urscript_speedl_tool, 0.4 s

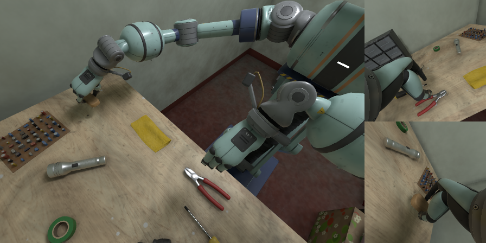R -306 505 425, -32 91 25, -63 -1 -78, 18, tips 15 24 124, 16 69 125, 6 44 63, -10 42 56. L 112 395 167, -13 98 13, 70 0 71, 18, tips 15 -24 124, 15 -70 125, 6 -44 74, -10 -40 66. Camera 583, 8 83 56, 100 -9 0

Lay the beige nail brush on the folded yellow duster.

speedl(in_tool([0.171, -0.056, -0.091, 0.04, 0.00, 0.07]), a=5) # right
rq_move(247) # right
set_thumb([0.000, 0.000, 0.000]) # right
set_index([0.000, 0.000, 0.000]) # right
set_middle([0.000, 0.000, 0.000]) # right
set_ring([0.000, 0.000, 0.000]) # right
speedl(in_tool([0.000, 0.000, 0.000, 0.00, 0.00, 0.00]), a=5) # left
rq_move(208) # left
set_thumb([0.000, 0.000, 0.000]) # left
set_index([0.000, 0.000, 0.000]) # left
set_middle([0.000, 0.000, 0.000]) # left
set_ring([0.000, 0.000, 0.000]) # left
